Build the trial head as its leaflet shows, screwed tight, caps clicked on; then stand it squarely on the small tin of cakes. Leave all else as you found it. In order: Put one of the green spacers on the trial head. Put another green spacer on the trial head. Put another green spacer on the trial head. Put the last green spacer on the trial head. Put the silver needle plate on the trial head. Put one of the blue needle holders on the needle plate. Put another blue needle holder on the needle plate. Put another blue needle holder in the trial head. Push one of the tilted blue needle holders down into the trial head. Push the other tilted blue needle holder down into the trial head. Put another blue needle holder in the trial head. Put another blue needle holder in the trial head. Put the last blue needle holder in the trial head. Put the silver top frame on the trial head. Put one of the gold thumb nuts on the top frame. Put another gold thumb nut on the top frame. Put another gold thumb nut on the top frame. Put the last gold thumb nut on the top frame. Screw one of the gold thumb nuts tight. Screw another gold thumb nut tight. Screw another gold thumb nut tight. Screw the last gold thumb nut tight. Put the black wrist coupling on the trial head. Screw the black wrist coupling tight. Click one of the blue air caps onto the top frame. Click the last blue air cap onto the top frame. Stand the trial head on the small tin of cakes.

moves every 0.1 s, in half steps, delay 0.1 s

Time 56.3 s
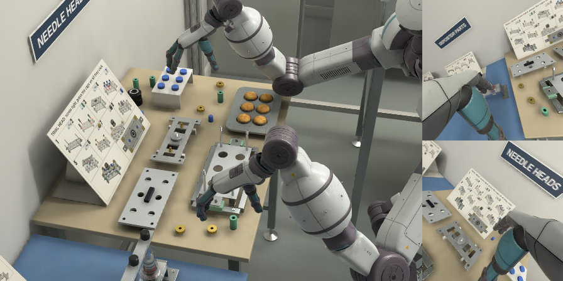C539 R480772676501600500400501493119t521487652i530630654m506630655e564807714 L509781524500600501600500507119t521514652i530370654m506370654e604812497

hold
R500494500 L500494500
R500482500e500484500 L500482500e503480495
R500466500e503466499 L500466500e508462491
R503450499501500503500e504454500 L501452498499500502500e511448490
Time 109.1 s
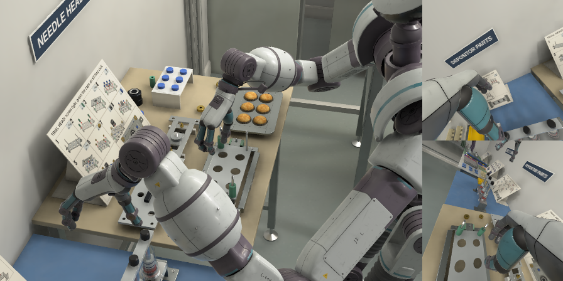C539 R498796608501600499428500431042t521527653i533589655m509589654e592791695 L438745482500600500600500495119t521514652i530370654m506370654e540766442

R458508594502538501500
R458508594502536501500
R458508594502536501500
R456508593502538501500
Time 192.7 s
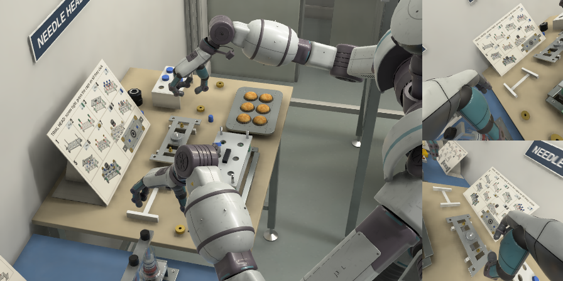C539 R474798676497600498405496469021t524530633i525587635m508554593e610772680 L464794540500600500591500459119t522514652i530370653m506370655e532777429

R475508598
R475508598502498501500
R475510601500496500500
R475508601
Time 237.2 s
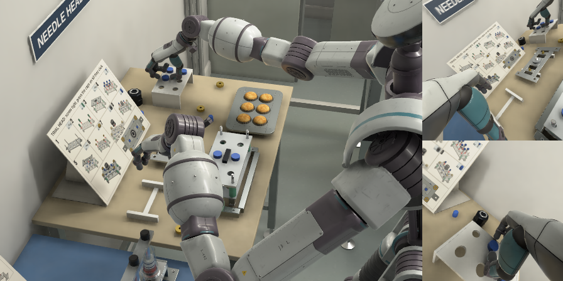C539 R449819732496600500400496507019t524531633i525586635m508554593e569760670 L459794575500600500581500442119t522514652i530370653m506370655e504776452

Ri500495500
Ri500495500
Ri500498500
R500502500t500499500m500500499
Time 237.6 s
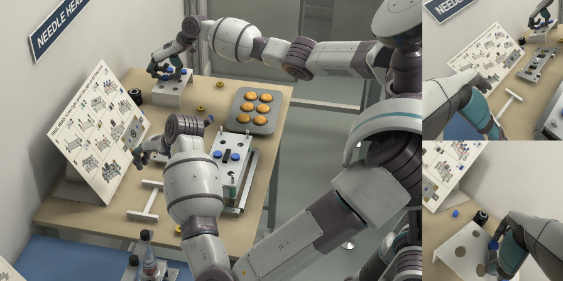C539 R449819732496600500400496507012t524534633i526580635m508554593e569760670 L459794575500600500581500442119t522514652i530370653m506370655e504776452

Rt500501499i500498498m500499496
Ri500498499
R500502500t500503500i500497499m500500496
Rm500500496
Rm500500496
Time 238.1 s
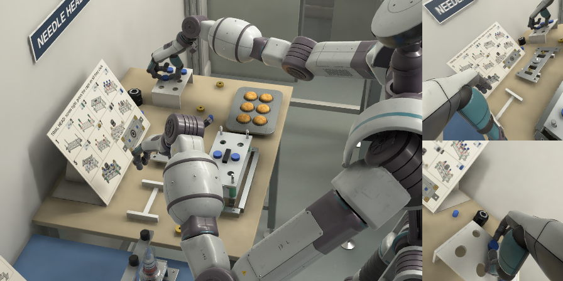C539 R449819732496600500400496507011t524535632i526579635m508554589e569760670 L459794575500600500581500442119t522514652i530370653m506370655e504776452

Ri500496499m500500496
R497504501m500500496
hold
R500504500m500501498
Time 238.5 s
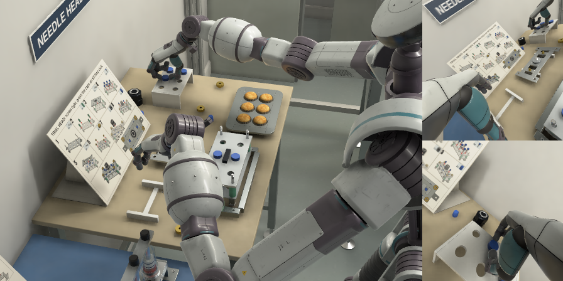C539 R449819732495600500400495507011t524535633i526579635m509554583e569760670 L459794575500600500581500442119t522514652i530370653m506370655e504776452

hold
hold
R500498500
R500492500
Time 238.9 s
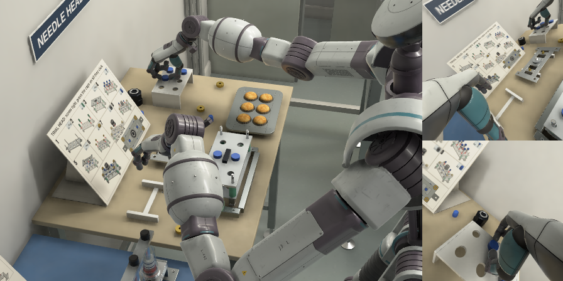C539 R449819732496600500400496507011t524535633i526579635m509555581e569760670 L459794575500600500581500442119t522514652i530370653m506370655e504776452

R499484502
R499478502
R500484500
R501494498
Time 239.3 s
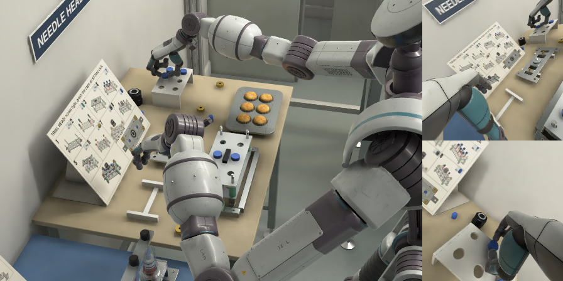C539 R449816732495600500400495507011t524535633i526579635m509555581e570760671 L459794575500600500581500442119t522514652i530370653m506370655e504776452

hold
hold
R499480502t501504498i501496498m500500499
R500456500t501505498i501495498m500501498
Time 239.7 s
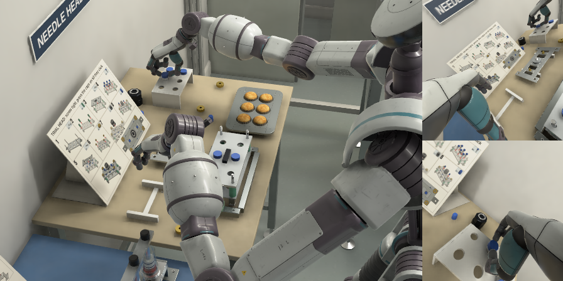C539 R449816732496600500400496507011t524535633i526579635m509555581e570760671 L459794575500600500581500442119t522514652i530370653m506370655e504776452

R501432498
R506426494t501505498i501494498
R516428479500498500500m500500499
R526440460500496500500
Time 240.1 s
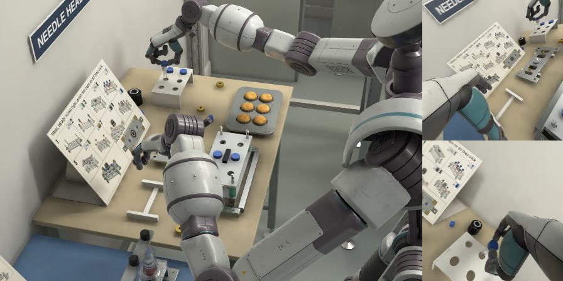C539 R449801731495600501400495506011t525535633i526578635m509556579e573758673 L459794575500600500581500442119t522514652i530370653m506370655e504776452

R541458441498496499500
R552472424498494499500
R555482414498494499500
R556484413498494499500
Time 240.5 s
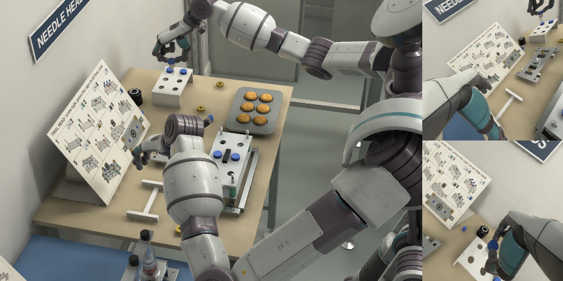C539 R458792717495600501400495503011t525536633i526578635m509556579e586764677 L459794575500600500581500442119t522514652i530370653m506370655e504776452

R556484413498492499500e573524512
R556484413496492500500
R555484412497494498500
R556486410497494498500
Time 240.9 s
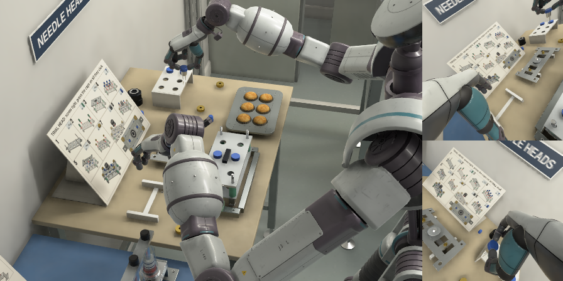C539 R471789698495600501400495498011t525536633i526578635m509556579e602771679 L459794575500600500581500442119t522514652i530370653m506370655e504776452

R556486410498492499500
R555490412498492499500
R555494412497494498500
R556500410497494498500
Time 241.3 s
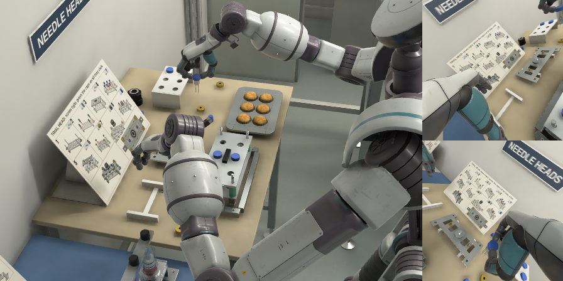C539 R483786678495600501400495493011t525536633i526578635m509556579e615774680 L459794575500600500581500442119t522514652i530370653m506370655e504776452

R558504411498492499500
R556506410498492499500
R556508410497494498500
R556510410497494498500
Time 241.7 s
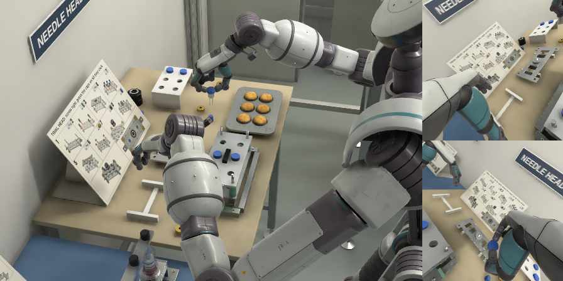C539 R495786659495600501401495488011t525536633i526578635m509556579e626776680 L459794575500600500581500442119t522514652i530370653m506370655e504776452

R556510410498492499500
R556510410498492499500
R555508412498494499500
R553508415498494499500
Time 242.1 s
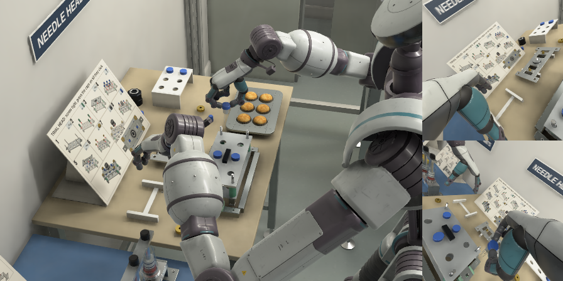C539 R508788639495600500401495484011t525536633i526578635m509556579e634779678 L459794575500600500581500442119t522514652i530370653m506370655e504776452

R547510423498494499500
R536516440498496499500
R520524465e514518485
R506532487498498499500e511516486
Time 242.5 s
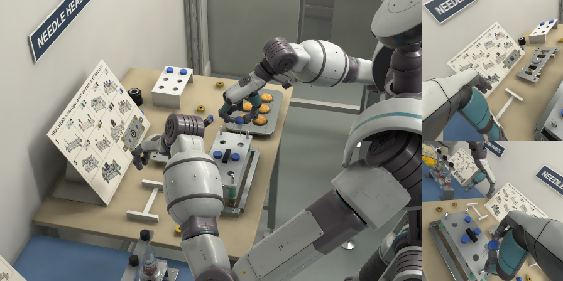C539 R517791624495600500402495481011t525536633i526578635m509556579e640781676 L459794575500600500581500442119t522514652i530370653m506370655e504776452

R501522498e507508493
Re504500498
hold
hold
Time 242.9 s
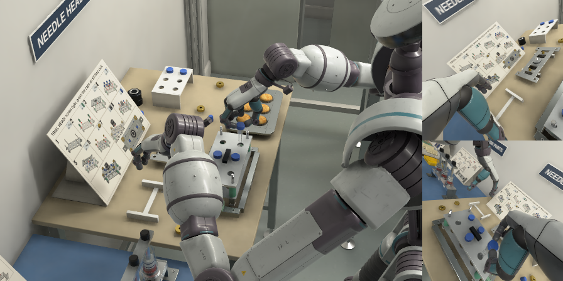C539 R517795624496600499402495480011t525536633i526578635m509556579e642784674 L459794575500600500581500442119t522514652i530370653m506370655e504777452

hold
hold
hold
R500502500
R500506500
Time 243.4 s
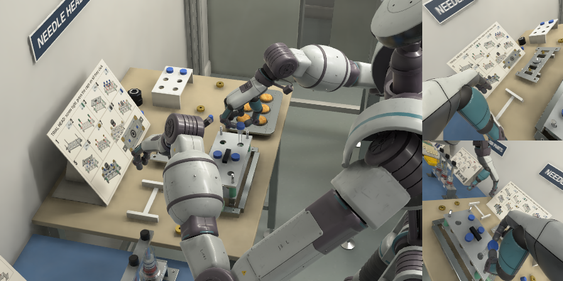C539 R517795624496600499402495480011t525536633i526578635m509556579e642783674 L459794575500600500581500442119t522514652i530370653m506370655e504776452

R501510498
R501510498
R502510501
R500512500
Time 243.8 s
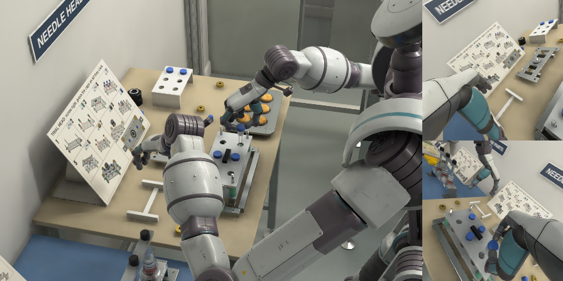C539 R518796623496600499402495480011t525536633i526578635m509556579e643784673 L459794575500600500581500442119t522514652i530370653m506370655e504776452

R500512500
R500510500
R500510500
R500510500
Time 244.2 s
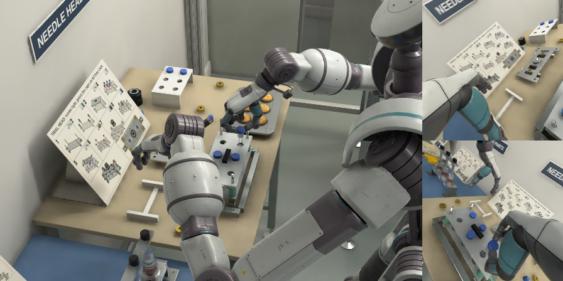C539 R518799624495600499402495480011t525536633i526578635m509556579e644784673 L459794575500600500581500442119t522514652i530370653m506370655e504776452

R500510500
R500510500
R500510500
R500510500
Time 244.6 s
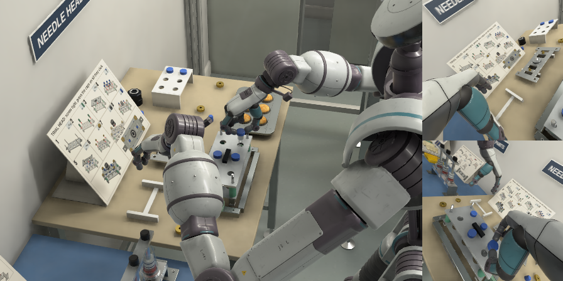C539 R518801624496600499402495480011t525536633i526578635m509556579e645785672 L459794575500600500581500442119t522514652i530370653m506370655e504776452

R500512500
R500512500
R501510498
R501510498
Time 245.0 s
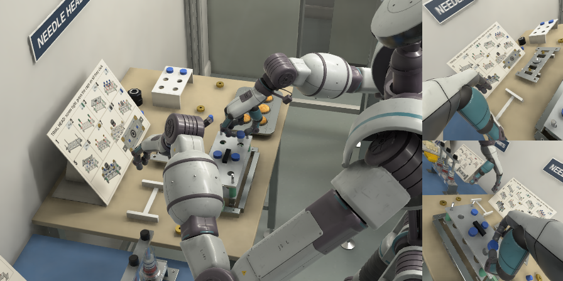C539 R518804624496600499402495480011t525536633i526578635m509556579e646786671 L459794575500600500581500442119t522514652i530370653m506370655e504776452

R500510500
R499510502
R500508500
R500504500
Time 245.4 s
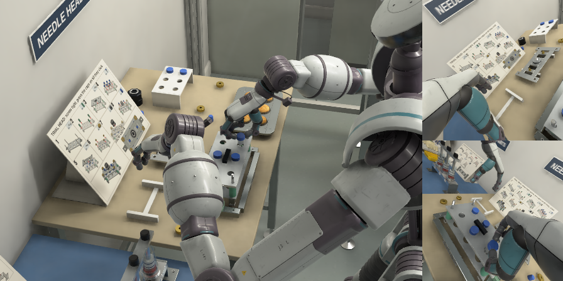C539 R518806624496600499402495480011t525536633i526578635m509556579e646786671 L459794575500600500581500442119t522514652i530370653m506370655e504776452

hold
hold
R500502500
R500506500
R498508499
